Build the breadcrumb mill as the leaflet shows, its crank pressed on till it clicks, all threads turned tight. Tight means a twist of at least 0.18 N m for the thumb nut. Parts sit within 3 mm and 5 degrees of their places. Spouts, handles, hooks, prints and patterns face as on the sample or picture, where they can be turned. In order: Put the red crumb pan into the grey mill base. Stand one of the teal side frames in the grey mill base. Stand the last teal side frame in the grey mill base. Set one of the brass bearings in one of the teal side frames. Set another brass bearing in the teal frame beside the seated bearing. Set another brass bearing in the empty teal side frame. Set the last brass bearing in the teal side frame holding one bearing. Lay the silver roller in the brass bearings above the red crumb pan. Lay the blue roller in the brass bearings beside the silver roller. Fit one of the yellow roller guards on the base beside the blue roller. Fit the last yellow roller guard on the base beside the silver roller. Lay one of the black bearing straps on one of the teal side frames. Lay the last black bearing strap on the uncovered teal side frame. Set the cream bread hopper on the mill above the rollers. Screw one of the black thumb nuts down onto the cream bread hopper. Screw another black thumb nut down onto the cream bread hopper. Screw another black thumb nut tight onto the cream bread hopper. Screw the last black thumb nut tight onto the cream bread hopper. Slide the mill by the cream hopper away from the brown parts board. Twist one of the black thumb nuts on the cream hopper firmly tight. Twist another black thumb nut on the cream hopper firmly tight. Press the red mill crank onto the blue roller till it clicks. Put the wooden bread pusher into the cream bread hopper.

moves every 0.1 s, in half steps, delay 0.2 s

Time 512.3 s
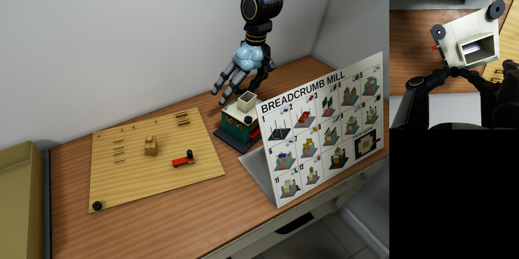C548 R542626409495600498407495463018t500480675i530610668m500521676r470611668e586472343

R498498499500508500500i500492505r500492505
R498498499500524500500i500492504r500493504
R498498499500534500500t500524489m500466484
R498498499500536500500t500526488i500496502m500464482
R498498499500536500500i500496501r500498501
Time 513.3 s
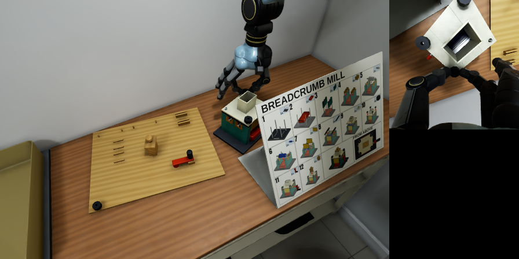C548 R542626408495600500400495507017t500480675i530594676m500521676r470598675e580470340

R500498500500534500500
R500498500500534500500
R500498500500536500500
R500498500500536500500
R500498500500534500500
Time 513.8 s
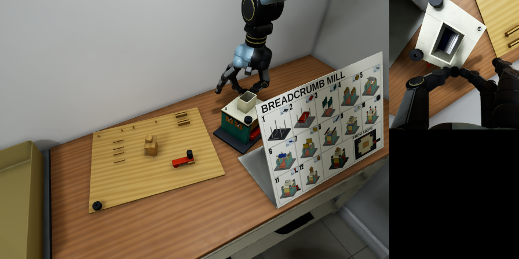C548 R541626408495600502408495539017t500481675i530594676m500521676r470598675e575469338

R501498498500534500500
R501498498500536500500
R501498498500536500500
R500498500500536500500
R500498500501534498500
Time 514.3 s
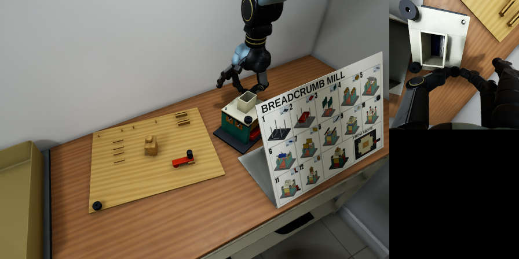C548 R541626408496600503426495567017t500481675i530594676m500522676r470598676e570468336

R501498498501524498500
R503498499500512500500
Rt500522490m500467484r500499500
Rt500523489m500465483
R500500500500500500500t500525488m500463481r500499500
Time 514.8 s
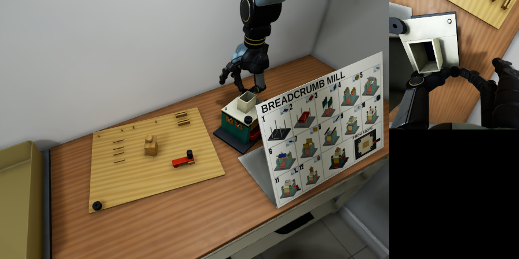C548 R541626408497600504443495582018t500481675i530594676m500522676r470597676e565468335

Rr500498501
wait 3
Rt500514494m500478491
Rt500501500m500498500
Rt500499500m500500501r500501500
Rm500501500
Rt500500499
Rt500499499m500500499
Rm500501499r500499500
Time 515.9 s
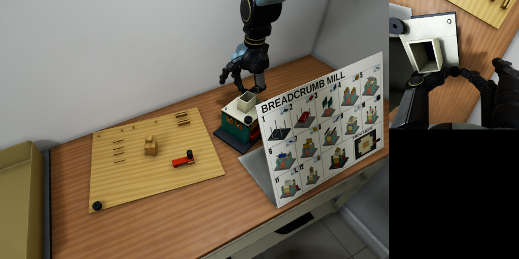C548 R541626408497600504443495582022t500479675i530594676m500524677r470596677e565468335

Rt500499500
Rt500499500
hold
R500498500500498500500
R500498500500492500500
R502498501500482500500t500498501i500507497m500500501r500507496
R502498501500470500500t500496501i500516491r500517491
R500500500500458500500i500517491r500517490
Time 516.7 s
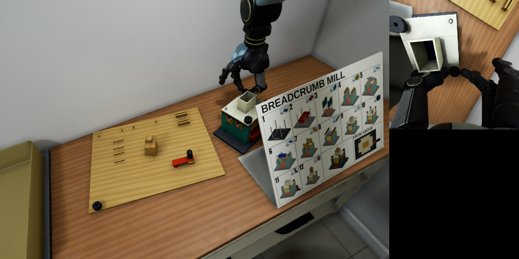C548 R541626408497600504439495579025t500477675i530594676m500525676r470595677e565468335

R500500500500448500500i500516490m500500501r500516490
R500500500501440498500t500498501i500513491r500513490
R500498500500436500500i500512491r500512491
R499498502500438500500i500509493r500508493
R501498503500446500500t500499500
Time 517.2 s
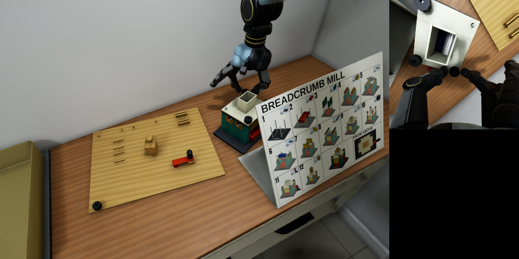C548 R541626408496600502410495544029t500473676i530617663m500526678r470618663e572469337

R499500502500458500500i500502498r500502498
R500500500500470500500
R500500500500480500500i500501499
R502500501500488500500
R500500500500494500500
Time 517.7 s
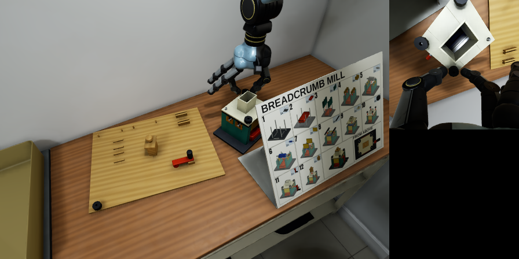C548 R541626409495600500400495503030t500472676i530624658m500526678r470624657e580470340

hold
hold
R497502501
R496504505
R491502509
R489500510
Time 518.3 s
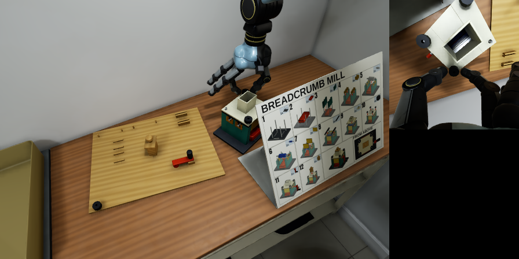C548 R541626409495600500400495499030t500472676i530625657m500526678r470624657e580471341

R491498490
R494500469
R488498462
R485500469499500502500t500503499
R494500478t500505498
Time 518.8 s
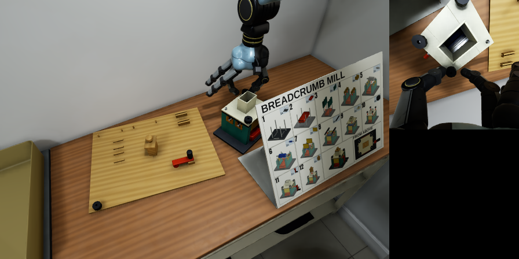C548 R539626407495600500400495499033t500470677i530625657m500526678r470624657e579470340

R511500490t500506498
R525500507
R530500522t500504499
R521500536t500500501
R512500542t500499501
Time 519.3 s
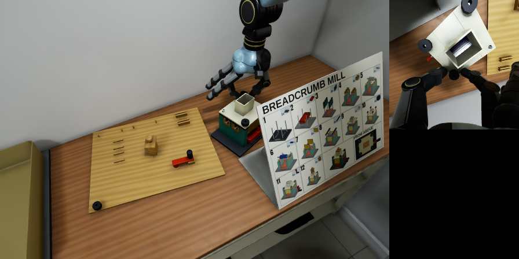C548 R540626404495600500400495499029t500473675i530625657m500526678r470624657e580469339

R513502539t500498501m500493499
R516500527m500493498
R501498512m500498499
R482500496
R477502479m500501501
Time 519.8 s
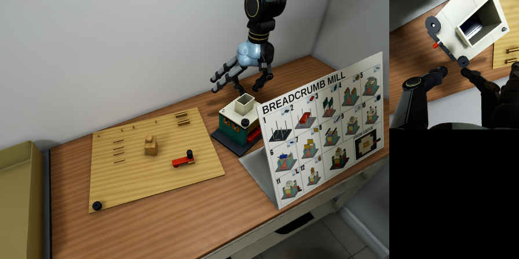C548 R545626413494600499400494499029t500473676i530625657m500525678r470624657e584472343

R486500468m500501501
R495498476
hold
hold
hold
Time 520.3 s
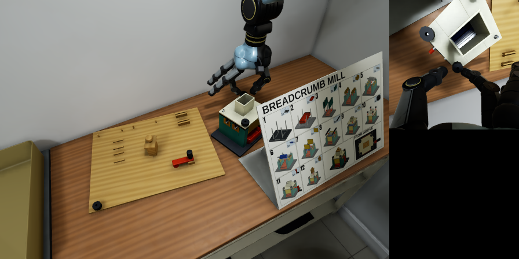C548 R541626408494600500400494499030t500472676i530625657m500526679r470624657e581471341

Rm500499499
hold
hold
hold
hold
hold
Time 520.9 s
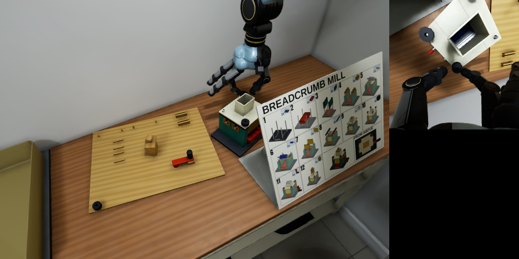C548 R541626408494600500400494499030t500472676i530625657m500526678r470624657e581471341

hold
hold
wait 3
Rm500498500
hold
hold
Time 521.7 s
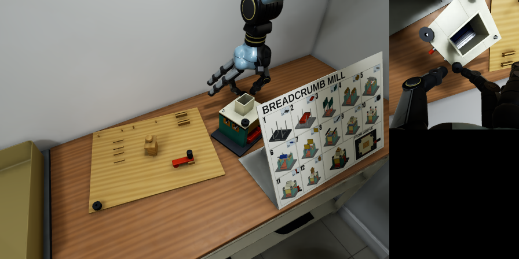C548 R541626408494600500400494499030t500472676i530625657m500526678r470624657e581471341

hold
hold
hold
hold
hold
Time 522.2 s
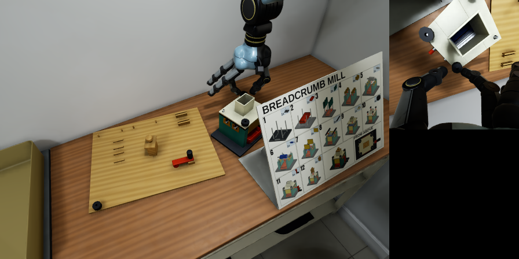C548 R541626408494600500400494499030t500472676i530625657m500526678r470624657e581471341

hold
hold
hold
hold
hold
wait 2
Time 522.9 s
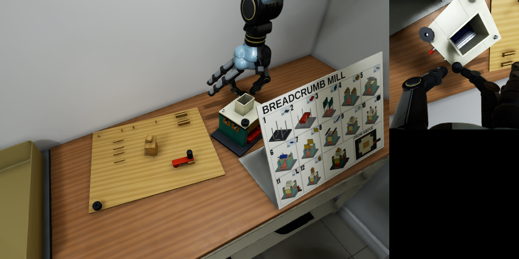C548 R541626408494600500400494499030t500472676i530625657m500526678r470624657e581471341

hold
hold
hold
R491498490
R486496483
R488496488501500498500
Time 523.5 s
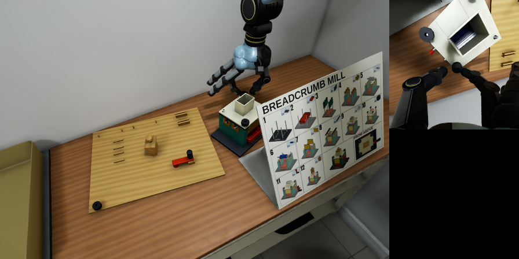C548 R541626408494600500400494500030t500472676i530625657m500526678r470624657e581471341

R495498502m500501500
R493500512
R487500510
R488500488
R493500466
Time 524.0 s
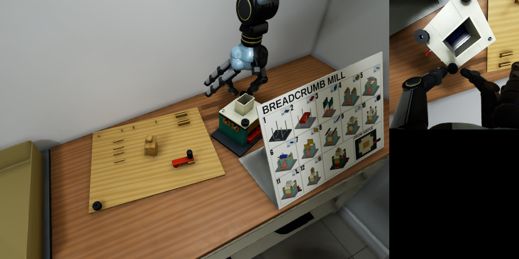C548 R538626408495600500400495500030t500472676i530625657m500525678r470624657e579470340

R489500460
R482500470t500504499
R496500483
R518500495
R533500510
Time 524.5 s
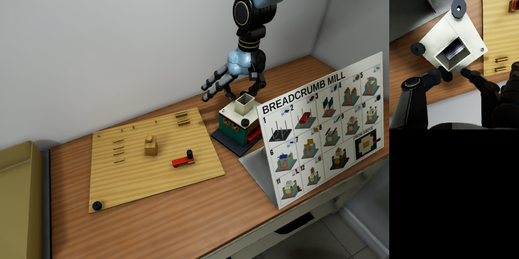C548 R535626401495600500400495499032t500470676i530625657m500526678r470624657e577468338

R533500523t500501500
R520500535t500499500
R508500541t500499500
R512500538
R516500529m500496499
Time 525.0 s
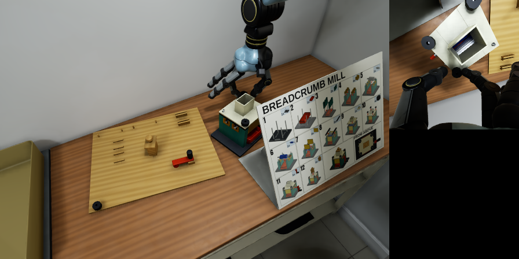C548 R541626406495600500400495499033t500473676i530625657m500528679r470624657e581469339

R502500516m500496499
R482498505
R469500491
R467500477m500500501
R479498464m500501500
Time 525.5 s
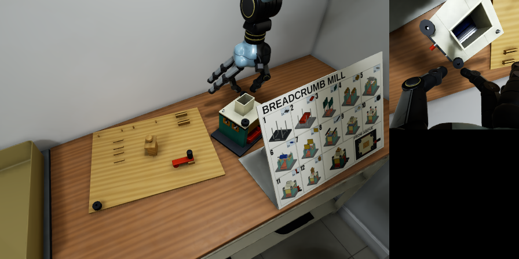C548 R540626411495600500400495500030t500472676i530625657m500525678r470624657e581472342

R492498459
R489500460
R483500469t500504499
R495500482
R518500495t500504499
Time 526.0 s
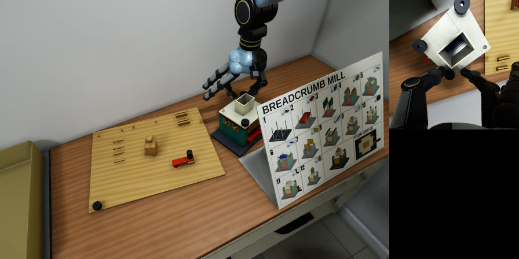C548 R536626402495600500400495500033t500470676i530625657m500526678r470624657e577468338

R533500510
R533500523t500501500
R520500535
R508500541t500499500
R512500538m500498500
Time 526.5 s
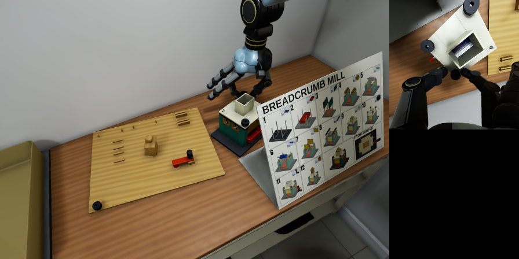C548 R541626404495600500400495499030t500473675i530625657m500527678r470624657e580468338

R516500529
R501500512m500496499
R480500496m500496499
R477500479
R485498469m500500501
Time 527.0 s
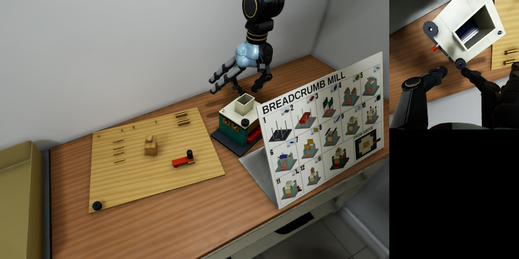C548 R542626411495600500400495500031t500472676i530625657m500526678r470624657e582471341

R495498476m500501500
R498500490
hold
hold
hold
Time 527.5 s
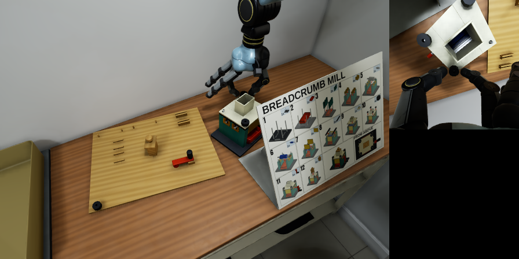C548 R539626406495600500400495500030t500472676i530625657m500525678r470624657e579469339

R499500502
R497500507499502502500
R491500511
R486500511
R490500489
